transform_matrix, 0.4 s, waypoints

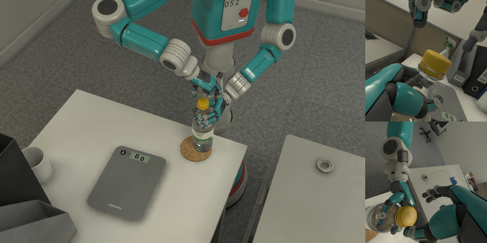R 269 -180 988, 1 0 -100, 42 91 0, 47, tips 10 2 82, 16 59 83, 4 59 82, -6 27 43, -14 26 39. L 266 -202 913, -19 -97 -18, -98 19 -2, 18, tips 11 -15 81, 14 -41 81, 3 -44 82, -8 -51 80, -18 -60 71. Camera 901 -505 1732, -59 24 -77, 37 93 0
right matrix: -0.909 0.416 0.005 0.269 0.416 0.910 0.000 -0.180 -0.005 0.002 -1.000 0.988; gripper: 0.047; thumb: 0.010 0.002 0.082; index: 0.016 0.059 0.083; middle: 0.004 0.059 0.082; ring: -0.006 0.027 0.043; little: -0.014 0.026 0.039
left matrix: -0.052 -0.981 -0.188 0.266 -0.169 0.194 -0.966 -0.202 0.984 -0.018 -0.176 0.913; gripper: 0.018; thumb: 0.011 -0.015 0.081; index: 0.014 -0.041 0.081; middle: 0.003 -0.044 0.082; ring: -0.008 -0.051 0.080; little: -0.018 -0.060 0.071

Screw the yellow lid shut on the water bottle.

right matrix: -0.986 -0.167 0.007 0.266 -0.167 0.986 0.003 -0.177 -0.008 0.002 -1.000 0.988; middle: 0.004 0.059 0.083
left matrix: -0.040 -0.981 -0.189 0.263 -0.167 0.193 -0.967 -0.197 0.985 -0.007 -0.172 0.913; gripper: 0.002; thumb: 0.011 -0.024 0.080; index: 0.014 -0.039 0.081; middle: 0.003 -0.042 0.081; ring: -0.008 -0.050 0.080; little: -0.017 -0.055 0.072
